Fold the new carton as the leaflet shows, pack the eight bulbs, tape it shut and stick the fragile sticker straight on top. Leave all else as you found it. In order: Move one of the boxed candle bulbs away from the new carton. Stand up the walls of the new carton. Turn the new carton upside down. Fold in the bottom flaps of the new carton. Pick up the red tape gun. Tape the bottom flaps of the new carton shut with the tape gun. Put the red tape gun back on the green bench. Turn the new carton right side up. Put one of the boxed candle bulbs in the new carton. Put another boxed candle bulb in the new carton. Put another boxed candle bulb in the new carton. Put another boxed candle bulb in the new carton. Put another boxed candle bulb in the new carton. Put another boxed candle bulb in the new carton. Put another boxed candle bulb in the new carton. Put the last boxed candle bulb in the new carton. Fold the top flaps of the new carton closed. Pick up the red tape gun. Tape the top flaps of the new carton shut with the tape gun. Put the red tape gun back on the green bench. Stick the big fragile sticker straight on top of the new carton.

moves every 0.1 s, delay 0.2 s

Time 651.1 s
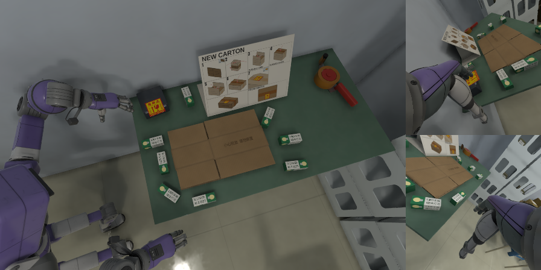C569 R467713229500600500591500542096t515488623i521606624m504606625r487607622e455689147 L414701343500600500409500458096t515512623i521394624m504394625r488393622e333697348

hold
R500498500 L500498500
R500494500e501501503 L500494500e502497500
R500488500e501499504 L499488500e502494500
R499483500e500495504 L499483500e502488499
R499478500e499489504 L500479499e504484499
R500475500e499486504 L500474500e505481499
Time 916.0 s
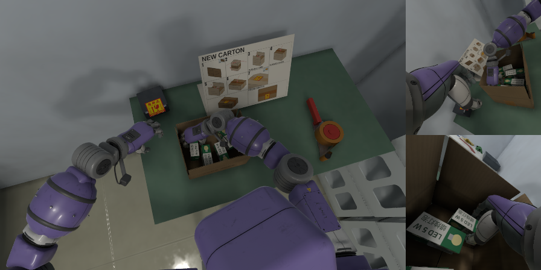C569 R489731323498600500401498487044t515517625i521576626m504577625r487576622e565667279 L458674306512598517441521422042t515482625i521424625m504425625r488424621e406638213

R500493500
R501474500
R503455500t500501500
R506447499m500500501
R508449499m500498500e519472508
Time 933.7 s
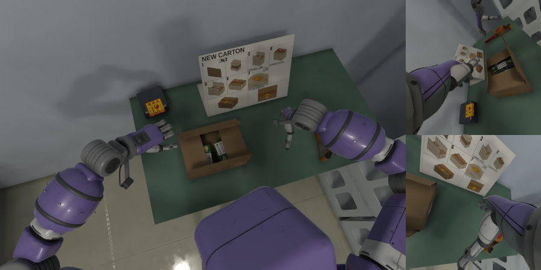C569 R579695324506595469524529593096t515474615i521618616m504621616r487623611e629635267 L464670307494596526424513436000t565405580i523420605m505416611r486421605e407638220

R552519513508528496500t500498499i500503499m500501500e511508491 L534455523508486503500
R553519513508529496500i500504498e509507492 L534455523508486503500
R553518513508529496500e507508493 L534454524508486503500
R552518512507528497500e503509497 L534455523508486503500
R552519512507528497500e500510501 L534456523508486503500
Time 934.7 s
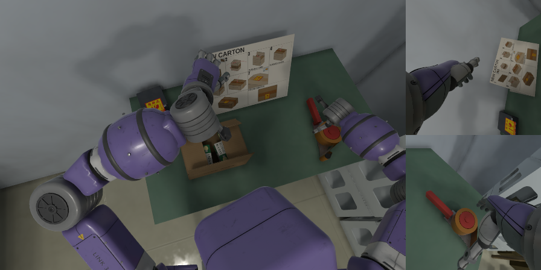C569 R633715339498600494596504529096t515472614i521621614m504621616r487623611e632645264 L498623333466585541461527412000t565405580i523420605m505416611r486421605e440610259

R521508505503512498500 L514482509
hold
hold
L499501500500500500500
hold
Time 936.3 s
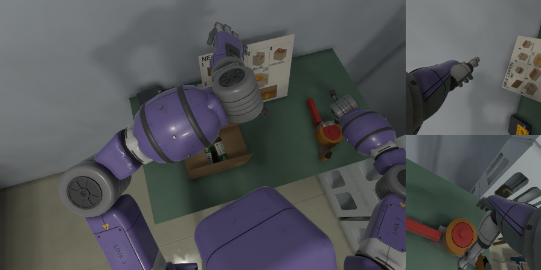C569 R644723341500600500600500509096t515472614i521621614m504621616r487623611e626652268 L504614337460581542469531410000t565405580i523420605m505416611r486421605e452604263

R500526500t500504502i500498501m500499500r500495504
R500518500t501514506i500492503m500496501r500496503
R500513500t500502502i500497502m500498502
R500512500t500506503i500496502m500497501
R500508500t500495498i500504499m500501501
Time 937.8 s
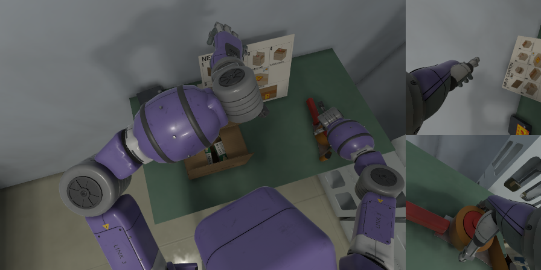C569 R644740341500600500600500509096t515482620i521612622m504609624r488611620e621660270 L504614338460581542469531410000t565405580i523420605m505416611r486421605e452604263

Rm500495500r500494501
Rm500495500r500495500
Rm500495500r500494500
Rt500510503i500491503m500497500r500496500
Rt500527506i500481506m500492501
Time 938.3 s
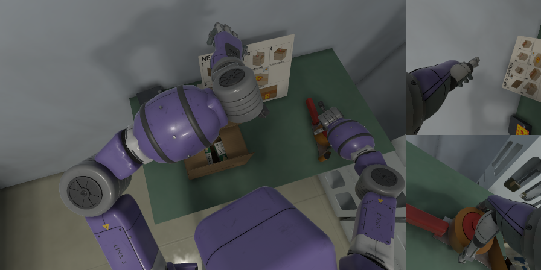C569 R644739341500600500600500509096t515481620i521611622m504603625r488602621e621660270 L504614338460581542469531410000t565405580i523420605m505416611r486421605e452604263

Rt501544505i500472507m500487501
R501501500t502548503i499469506m500484501
R502496500
R502490500m500482500
R501485500t501543502i499469506m500480500r500492501
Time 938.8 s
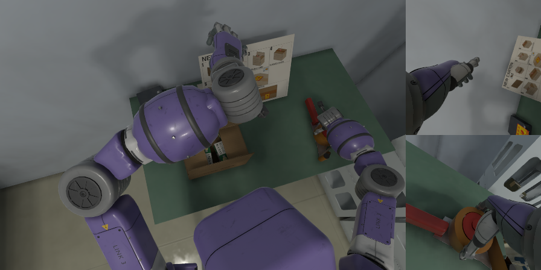C569 R643739341500600500600500509096t515487622i521608623m504603625r488599621e621660270 L504614338460581542469531410000t565405580i523420605m505416611r486421605e452604263

R499483500 L499499499
R500488500t499542501m501478500
Re502493500
R500498500
Rt496543501m501478500r501493501
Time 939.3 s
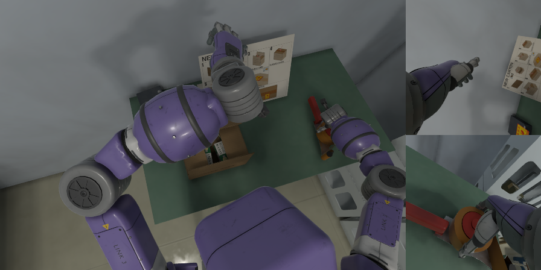C569 R643734341500600500600500509096t517487622i521609623m504605625r487599622e624657269 L504614338460581542469531410000t565405580i523420605m505416611r486421605e452604263

hold
hold
hold
R500500499
hold
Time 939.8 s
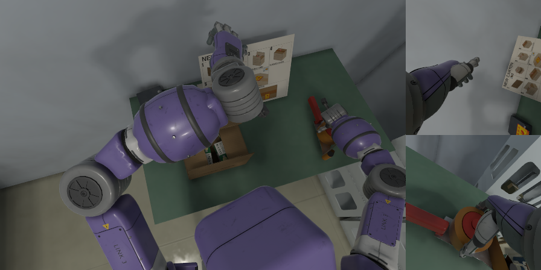C569 R643733341500600500600500509096t515489622i522609623m504605625r487599622e624656269 L504614338460581542469531410000t565405580i523420605m505416611r486421605e452604263

hold
Rt497541501i498467506m502478500r502492501
hold
hold
R500478500 L506503501500499500500
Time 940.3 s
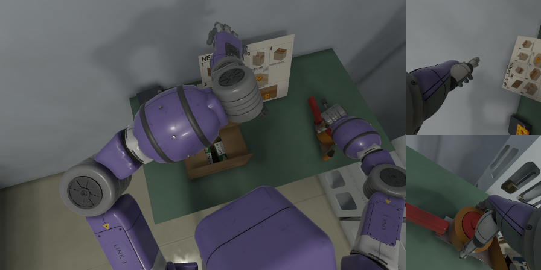C569 R643734341500600500600500509096t515488622i522609623m504605625r487599622e624656269 L504614338460581542469531410000t565405580i523420605m505416611r486421605e452604263

R498459500502499500500 L513507501500498499500
R489451500507497499500 L517508501501497499500
R477457498513494498500 L517509501501497499500
R465462498519491496500e523481480 L516508502500497499500
R458467497523489495500e519486481 L515508502500497499500
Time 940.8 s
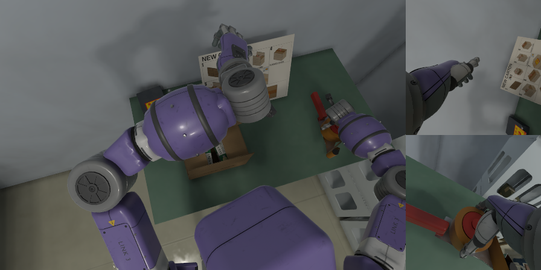C569 R641719341501600506599498512096t514487622i522608623m505605625r488600622e632648264 L509617338459582541472532409000t565405580i523420605m505416611r486421605e457605265

R453470497525488495500t498540502i497468506m501477500e514492485 L516508502500497499500
R452471496526488495500e509498490 L516510502500497499500
R454472497525488495500e504501495 L516509502500497499500
R454471498525488495500e500501500 L516507502501497499500
R454472498525488495500 L516508501
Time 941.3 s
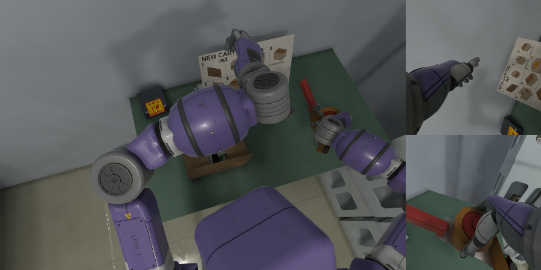C569 R619702341505588547594480526096t513488622i521608623m505605625r488600622e639644257 L518621340459582539478532408000t565405580i523420605m505416611r486421605e465605268

R455473498525488495500t501540502 L515509501500498499500
R454472499526488495500 L516508502500497499500
R455473499526488495500e489515510 L516508502500497499500
R456474499526488495500e488524509 L516508502500497499500
R456473499526488495500e487530507 L516508502501497499500
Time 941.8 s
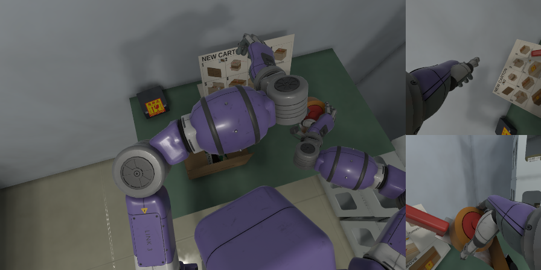C569 R595687341498558581585458532096t514487622i521608623m504605625r487600622e635648261 L526625341458583537483533407000t565405580i523420605m505416611r486421605e474606271

R456473500526488495500t501538502m500477500r502491501e486532506 L516510502500497500500
R456471501526488495500e484531505 L516507501500497499500
R457473501526488494500e482529506 L516508501500497499500
R459474500525489495500e481520508 L515508501501498499500
R474484500516493497500 L509506501
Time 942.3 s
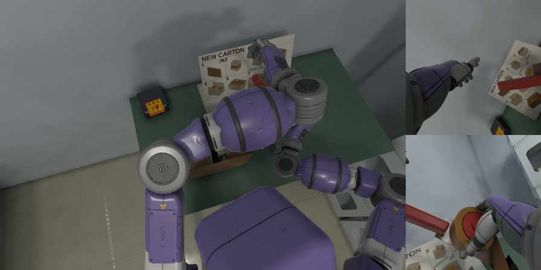C569 R571672342482518597574438525096t515487622i521608623m504605625r487600622e627664264 L534630342457584535489533406000t565405580i523420605m505416611r486421605e484608272

R490492500507497499500 L503501501
hold
L501499499500500500500
hold
hold
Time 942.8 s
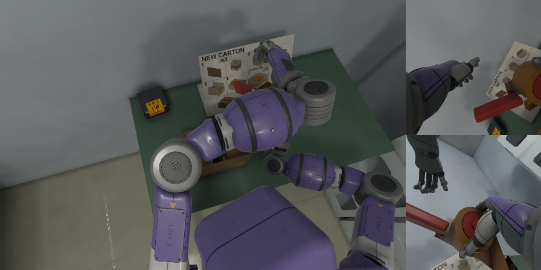C569 R562666342474500597570431518096t515487622i521608623m503604626r487599622e624666266 L537632342457584535490534406000t565405580i523420605m505416611r486421605e487609273

Rt498538502m502478500
hold
R500498500
hold
hold
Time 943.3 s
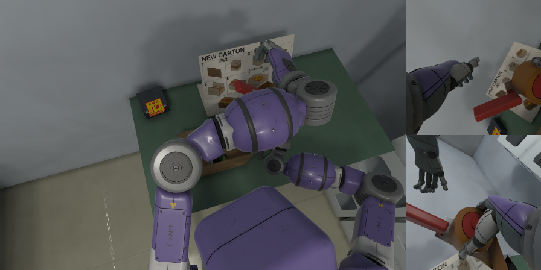C569 R562666342474500597570431518096t515487622i521608623m504604626r487599622e624666266 L538631342457584535490534406000t565405580i523420605m505416611r486421605e487609273

hold
L494515500499500499500
L488530501
L483539502498501499500e479516507
L484538502e479514505
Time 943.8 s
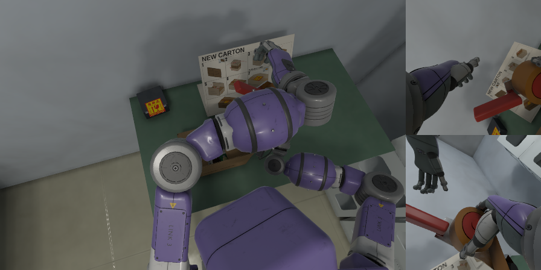C569 R562665342474500597570431518096t514486622i521608623m504605626r487599622e624666266 L536635342458584534491533406000t565405580i523420605m505416611r486421605e483612274

L485535500499500499500
L487531498
L489529496500499499500
Rm501477500r502490501 L492522495501498499500
L494517492501497499500
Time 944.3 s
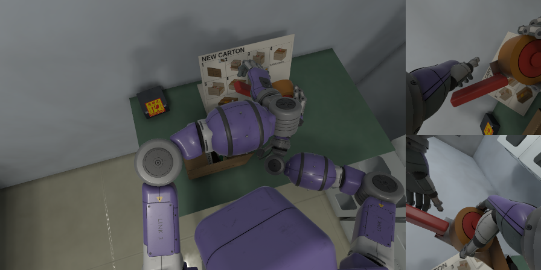C569 R562665342474500597570431518096t514488622i521608623m504604626r487599622e624666266 L529654342459585533490532406000t565405580i523420605m505416611r486421605e474619276

L496513490
L498507487501498500500
L500503487e499497499
Rt502538503r501491501 L500501491r501501500
L500500496
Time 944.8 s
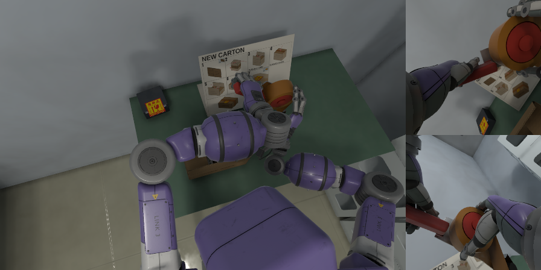C569 R562666342474500597569430519096t512485622i521608623m505605626r488599622e624666266 L526661337459585533494534406000t565405580i523420605m505416611r486421605e472622276

Rt504537503
Li499508496m500509496
Li499513493m500515492
Rt505538503i497470505m500478500 Li499512493m500514492
Li500500501m500512491
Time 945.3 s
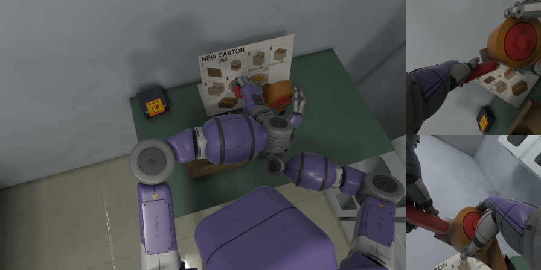C569 R562666342474500596569430519096t512485622i521607624m505604626r488599622e624666266 L526661336459585533494534406000t565405580i522427601m505424607r487421605e472621276

Lm500511490
Lm500509489
Lt499499500i500504498m500502498r500507495
Lt497499499i500505497m500502497r500508495
Rt506539503i498471505 Li500506496m500503496r500508495
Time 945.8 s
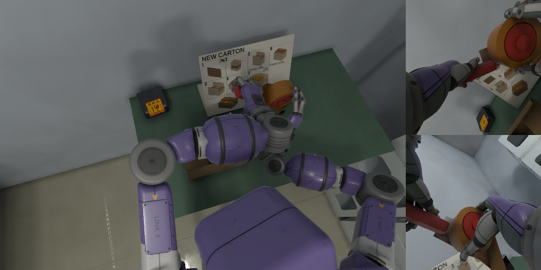C569 R562666342473500596568430519096t513485621i520607624m504604626r487599622e624666266 L527660336459585533494534406000t565404580i522428602m505439593r487423604e472621276

Lt497499499i500507495r500507496
L500501500t495498499i500507495m500504495r500507495
L500503504499502499500t494497499i500506495m500503495r500507495
L501505508498504499500i500505496m500503495
L501506511496506498500t497498499i500504496m500503495r500504497
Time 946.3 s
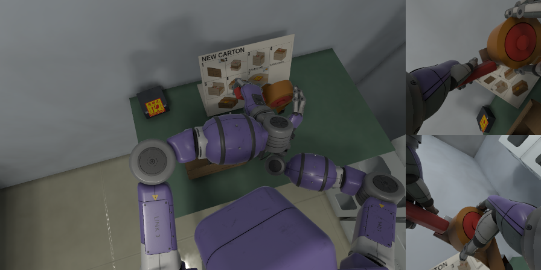C569 R562666342473500596568429519096t513485622i520607623m504604626r487599622e624666266 L527661337459585533494533406000t558402578i522438595m505443587r487435596e472621276

L501505510494507497500i500504496m500502495r500504497
R499498500t506538503m500477500r501491501 L502504508490508496500t501501500i500504496m500502495r500504497
L502504507487508496500t504502501i500504496m500502495r501503497
L503505506485508495500t507503502i500503496m500502495r501503497
L503505505485508495500t508504502i500503496r500503497
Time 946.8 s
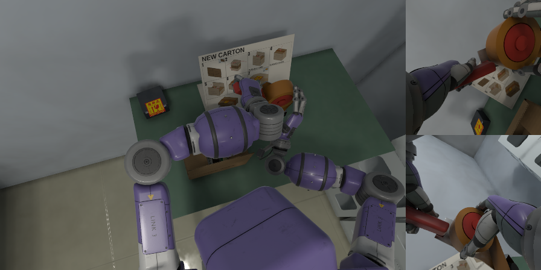C569 R562666342474500597569430518096t514486622i520606624m503604626r487599622e624666266 L527663341467591525484520403000t557401578i522444590m505447581r487441591e469623276

L503505505485509495500i500503496m500501495r500503496
L503504504486508496500i500503496m500501495r500503496
L503503502491506497500i500503496m500501495r500503496
Li500503496m500501495r500502496
Rt505538503i498473505m502477500r503489502 L503502498i500503496m500501495r500502496
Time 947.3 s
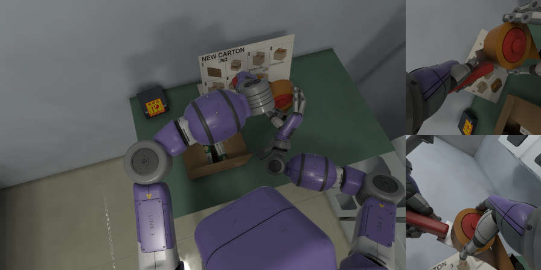C569 R562666342474501597569430519096t514486622i520606624m502604626r486599622e624666266 L528664343476597506474500403000t560402579i522446587m505450578r488446585e469626277

L503502498499501500500i500503496m500501495r500502496
Li500503496m500501495r500502496
Li500503496r500502496
R498499501t504529504i498479505m502482501r502493501 Lm500501495r500502496
Rt501509502i499493502m501494500r501498500 Li500503495r500501496
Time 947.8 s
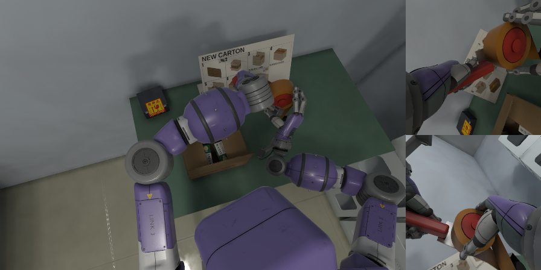C569 R563666342474501597569430519096t514486622i520607624m503605626r486600622e625666266 L528664343476597506474500403000t560402579i522448586m505452577r488449579e469626277

Rt500499500i500500499m500501500r500501500 Lm500501495r500501496
Ri500500499m500501499r500501500 Lr500501496
Rt502499500i500501499m500502499r500502500 Lm500501495r500501496
Rt502501501i500505498m500503499r500502500 L502499498i500502495m500500495r500501496
Rt503500500i501509495m500506497r500507498
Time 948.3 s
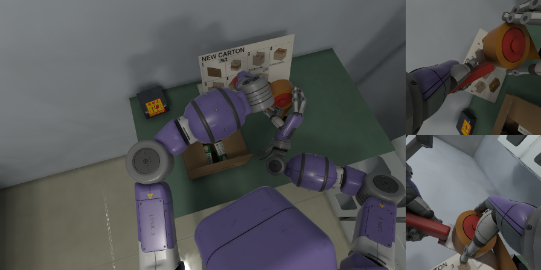C569 R562665342474500596569431519096t511480620i520606624m503606625r486602622e624666266 L528665343476597505474499403000t559402579i522449585m505453576r488451573e470626277

Rt502493496i501515490m500511493r501513494 Li500502495m500500495r500501496
R501502501t502491492i501517488m501512491r502513493
Rt502492492i501512491m501511492r502510494 Li500502495m500500495
Rt501495494i500503498m501505497r501508495 Li500502495m500500494r500501496
Rt498497495i500498501m500502499
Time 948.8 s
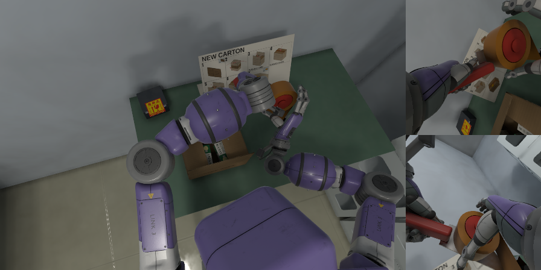C569 R562665342474499597570431518096t517469612i521624613m504620616r487617615e624666266 L529665343475597505473498404000t560402579i522450584m505454575r488452570e470626277

Rt497498497i500497502r500504498 Li500502495
Rt496499498 Li500502495m500500494
Rt496499498 Lr500500496
Li500502495
Rt498499499 Li500502495m500500494
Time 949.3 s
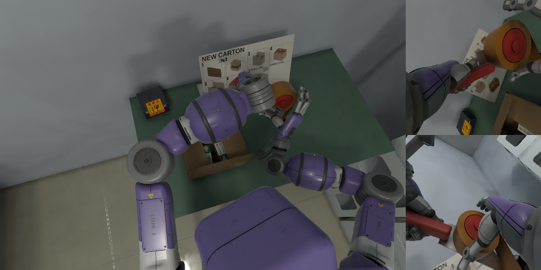C569 R562665342474500597570431518096t515465607i521622614m504622615r488622612e624666266 L529665343475597505473498404000t560402579i522451583m505455574r488453569e470626277

Rt499499499 Lr500500496
Rt499499499 Li500502495
Rt499499499 Lm500500494
Li500502495r500500496
hold
hold
Lr500500496
hold
Rt501500500
hold
Lr500500496
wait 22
R500500498
R503500490e506505494
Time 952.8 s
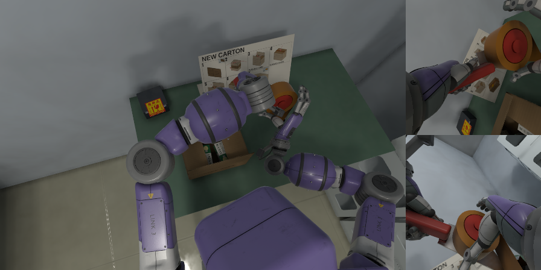C569 R562666342474500597570431518096t513463605i521622614m504622615r488623612e624666266 L529665343475597505473498404000t561403579i522452583m505456574r488454568e470626277

R506500480e511509488 Le498497499
R508500470t501504504e515510482
R509498464t501506507e517511478 Lm500500495r500500497
R510500458t501506507e519510476
R511501457t501504504e519511474 Li500501496m500500497r500500498
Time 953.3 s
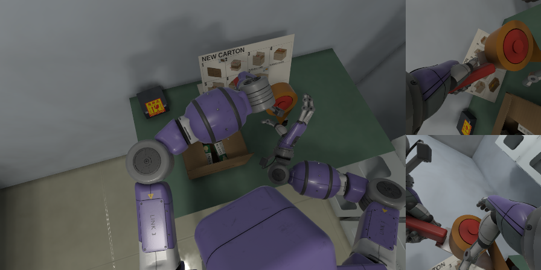C569 R565665331474500597570431518096t514466608i521622614m504622615r488623612e630670259 L529665343475597505473498404000t561403579i522452583m505456574r488455569e470625277

R508499472t501502502e512508482
Rt501502501 Lm500499495r500500497
R500500499
hold
hold
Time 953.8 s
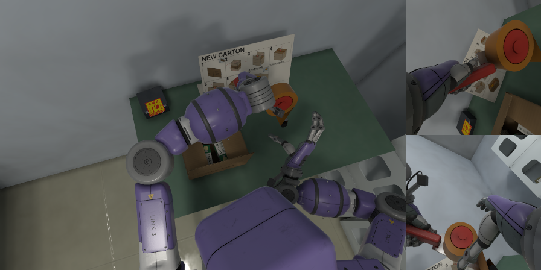C569 R569665319474500597570431518096t515472613i521622614m504622615r488623612e635673252 L529665343475597505473498404000t561403579i522453583m505456574r488455569e470625277

Rt516511505i501503498m500502500
Rt547538505i503510494m500507499r499504498
Rt563569491i504513491m500521494r497512494
Rt548591470i504516487m501527488r496516491
Rt504593458i503510491m501520490r496515490
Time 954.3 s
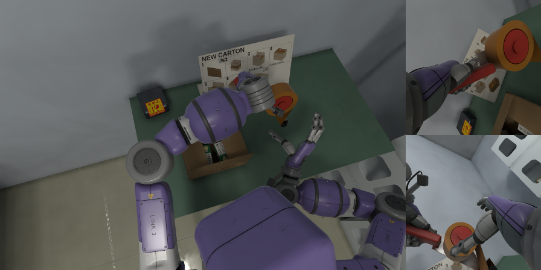C569 R569665319474500597570431518096t560505618i524631609m504631614r487628610e635673252 L529665343475597505473498404000t561403579i522453583m505456574r488455569e470625277

Rt479567465i502508492
Rt475534483m500503498r499505495
Rt487511496m500502498r499503497
R497502499499499498500t491504501i500501499 L500497499500500499500m500500497r500500498
R483513493495495491500t494502501r500501499 L502490495502500504500
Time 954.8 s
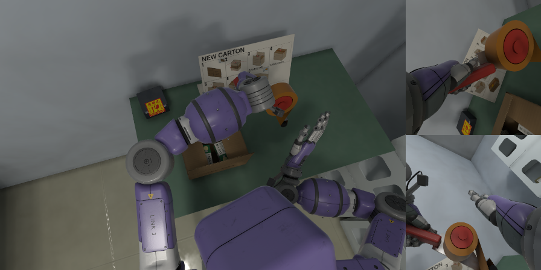C569 R569665319474500597570431518031t561601574i527643597m504653603r483644599e635673252 L529665343475597505473498404000t561403579i522453583m505456574r488455569e470625277

R468525487491491484500t496502499 L505482491503500510500m500500496
R460532483489489480500 L508477489504500513500i500502495r500500497
R459533482488488479500e493504505 L507477489504500513500m500499494r500500496
R459532483488488479500e491502508 L506477489504500513500i500501496m500500497r500500498
R458532484488488479500e488503511 L506476489504500513500i500501495m500500496r500500498
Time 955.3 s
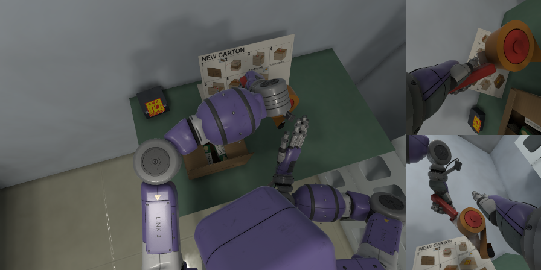C569 R553678313464522591546419538029t556604574i527644597m504653602r482645598e632676253 L530657339458590510473498404000t562403579i522453583m505457574r488455569e477619276

R458532484488488479500e485505512 L506477489503500513500r500500497
R458532483487488479500e482505514 L506478489503500513500r500500497
R458532483487488479500e478505517 L506478489504500513500i500502494m500499493r500500495
R457533484488488479500e474505519 L506479489504499513500
R457532485488488479500e470504520 L506479489504499513500
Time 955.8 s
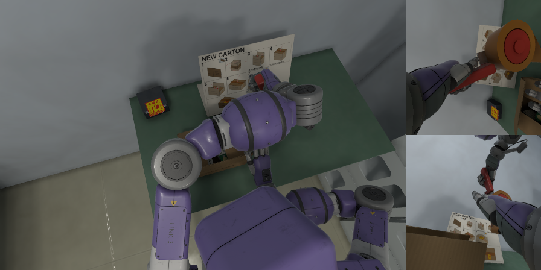C569 R531697303461555574504421561029t556604574i527644597m504653602r482645598e623678260 L532645334436575515473497404000t562403579i522454583m505457574r488455569e488610273

R460529485489489481500e468502519 L506480489503500512500i500502494
R474519490493493487500 L504487493502500507500
R491507496497497495500
L500499500i500501494m500499493
hold
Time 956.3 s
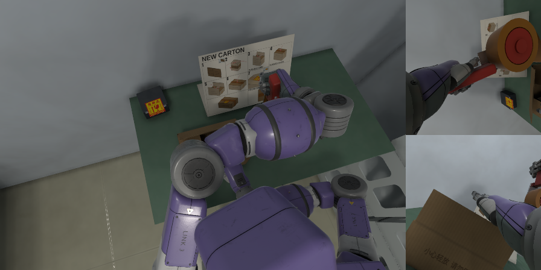C569 R516709297469574560474433569029t556604574i527644597m504653602r483645598e611680267 L534637330424562518475497403000t563404579i522455581m505457573r488456568e495606270

hold
Li500501494
R500504501 L501501500
R501512503 L502506501
R500516506 L503510501500500500500
R498514509 L503511501
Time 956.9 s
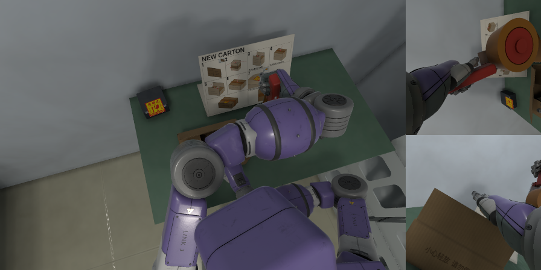C569 R516711298468574559474433570029t556604574i527644597m504653602r483645598e612680266 L534639330424562518475497403000t563404579i522455581m505458573r488456568e495606270

R496511511 L504510501501500500500e504509504
R496509512 L504510501501500500500e503512505
R496509513t499500500 L504511501e505511505
R497510515t499500501 L503510501500500500500e504507503
R495511518t500499502 L502511502500500500500e504507503
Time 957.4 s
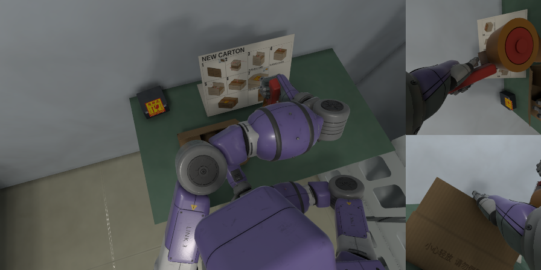C569 R515716303468574560475433569028t555605573i527644597m504653602r483645598e610682267 L536645331422560518475497403000t563404579i522455581m505458573r488456568e497611272

R494511523 L503511502500500500500e503509503
R493512526t499499503 L503512503500500500500e504513505
R494513527499500498500t499498504 L504510502501500500500e504512505
R494515522498500498500t500498504 L503510502501500500500e504510504
R496518516496500498500e491498505 L503511501500500501500
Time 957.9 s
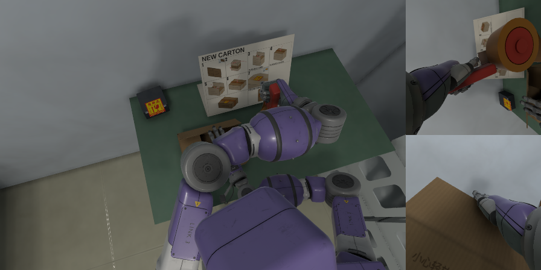C569 R511720314468574559474433570029t556604573i527644597m504653602r483645598e606681269 L538650332421558518475497403000t563404579i522455581m505458573r488456568e499616274

R500522507494500497500 L503510502i500501494
R503524496492500496500t499499502 L504509502500500500500e504510502
R505527488491500496500t500499502 L503512502500500500500e503515504
R506525486491500496500t500498502 L503511502e503515504
R506522487492500496500t501498502 L503510502501500500500
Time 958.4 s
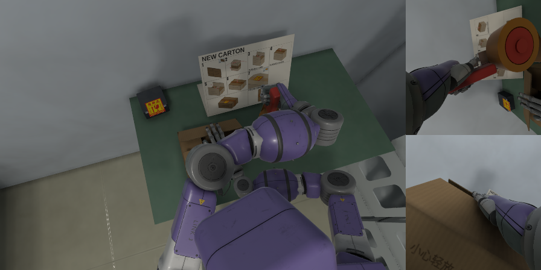C569 R511729316471581551471442576029t554604574i527644596m504653602r483646596e604681270 L539656332419556518476496403000t564404579i521456581m505458573r488456568e502622275

R505521486492500496500r499498502 L503511501
R505520486492500496500t501499503 L504511501500500501500
R505519486493500496500 L504510501
R505517487494500497500t502498502 L503508501
Rt498499503i500499501r500498503
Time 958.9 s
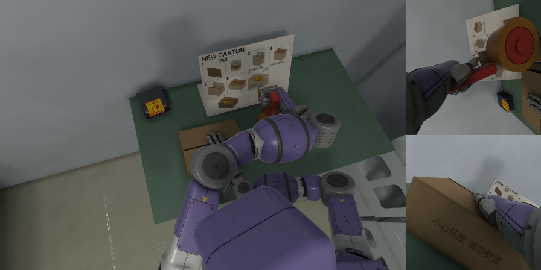C569 R513737310475588541469452582030t554604575i527645595m504654601r482647595e605682269 L540662333417553518476495403000t564404579i521456581m505458573r488456568e505627275

R502509494497500498500t499499502m500498503
Rt502498502i500498502m500497504r499497505
Rt502498501i500497503r500495507
Rt505498501m499498503r499495506 L498510500501501499500e496515505
Ri500497503m499497503 L495531498e491529507
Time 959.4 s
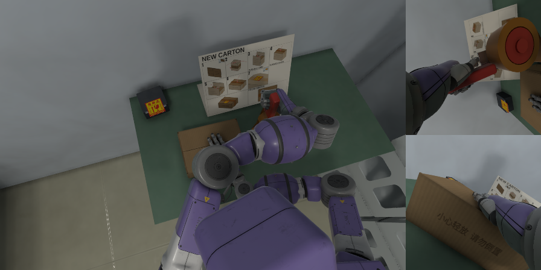C569 R514738308476589539468455583031t553604575i527644595m505656599r482648594e605682268 L541663333417554518476495403000t564404579i521456581m505458573r488456568e505627275

Rr499494507 L490546497500502499500e485537508
Rt504498501i500497503r499495505 L487544496501502499500e483534507
R501509496m499496504r499494506 L483532494501502499500e478524506
Rt503499500i500497503r499495505 L479515492
Rt503499500i500497504m500496504r500494506 L476502492
